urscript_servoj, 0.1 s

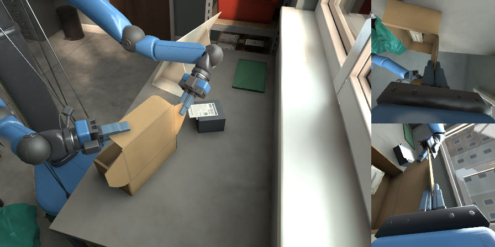R joints 4 16 97 73 -68 39, 631 -53 244, 50 86 -11, 22 0 97, 6. L joints 12 48 49 57 -105 -91, 676 155 182, -3 -83 -56, 100 -2 -2, 6. Torso joints 617. Base. Camera 1038 -349 738, -40 59 -71, 83 56 0
servoj([0.0644, 0.2706, 1.6964, 1.2702, -1.1932, 0.6769]) # right
rq_move(238) # right
servoj([0.2030, 0.8382, 0.8527, 0.9881, -1.8322, -1.5820]) # left
rq_move(238) # left
set_torso([0.617])
set_base([0.000, 0.000, 0.0000])

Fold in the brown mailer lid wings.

servoj([0.0623, 0.2377, 1.6571, 1.3734, -1.1226, 0.4384]) # right
rq_move(254) # right
servoj([0.2028, 0.8415, 0.8462, 0.9892, -1.8348, -1.5783]) # left
rq_move(255) # left
